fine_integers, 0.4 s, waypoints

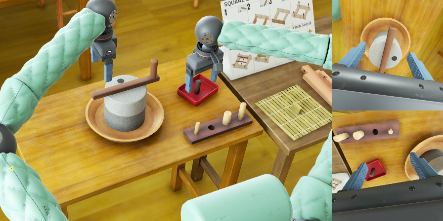R 664 -392 1009, 0 0 -100, 0 100 0, 91. L 818 -113 1074, 0 0 -100, 99 -12 0, 90. Camera -312 531 2189, 55 -45 -70, -57 -82 8
66376,-39233,100901,-38,31389,-39,9116,81783,-11322,107445,23450,20875,40,8988

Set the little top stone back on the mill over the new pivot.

done
